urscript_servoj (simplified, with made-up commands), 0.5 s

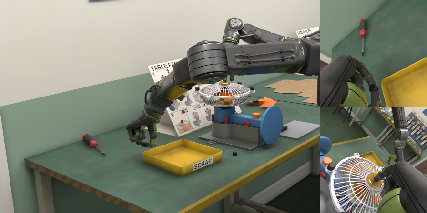R joints 72 16 -45 59 99 -98 -68, 530 -47 216, -5 17 -98, -33 93 18, 54, tips 15 -1 125, 15 93 126, 6 43 74, -10 40 66, -22 39 59. L joints 96 62 -121 89 64 -33 46, 559 379 58, 1 0 -100, -100 -1 -1, 3, tips 19 -33 107, 18 -57 109, 6 -45 63, -10 -43 56, -22 -42 51. Torso joints 414. Base. Camera -455 1348 557, 67 -70 -25, -73 -68 -5
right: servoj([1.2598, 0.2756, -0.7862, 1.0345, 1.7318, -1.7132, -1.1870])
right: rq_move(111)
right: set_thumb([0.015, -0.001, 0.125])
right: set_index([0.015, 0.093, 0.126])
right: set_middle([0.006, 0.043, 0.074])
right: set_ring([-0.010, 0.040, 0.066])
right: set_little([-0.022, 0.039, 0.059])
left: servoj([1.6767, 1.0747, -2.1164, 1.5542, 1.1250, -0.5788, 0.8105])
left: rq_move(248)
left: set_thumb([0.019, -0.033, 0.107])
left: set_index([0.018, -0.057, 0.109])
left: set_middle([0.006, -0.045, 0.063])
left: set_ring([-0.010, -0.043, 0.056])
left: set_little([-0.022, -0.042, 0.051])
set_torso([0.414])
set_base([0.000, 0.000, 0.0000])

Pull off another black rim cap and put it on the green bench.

right: servoj([1.2514, 0.2745, -0.8080, 1.0388, 1.7044, -1.7090, -1.1898])
right: rq_move(150)
right: set_thumb([0.015, -0.001, 0.124])
right: set_index([0.016, 0.084, 0.127])
right: set_ring([-0.010, 0.040, 0.065])
right: set_little([-0.021, 0.039, 0.060])
left: servoj([1.5249, 1.0380, -2.1395, 1.2633, 1.4262, -0.3558, 0.4540])
left: rq_move(255)
left: set_thumb([0.019, -0.039, 0.104])
left: set_index([0.020, -0.049, 0.104])
left: set_middle([0.007, -0.045, 0.063])
left: set_little([-0.021, -0.042, 0.051])
set_torso([0.416])
set_base([0.000, 0.000, 0.0001])
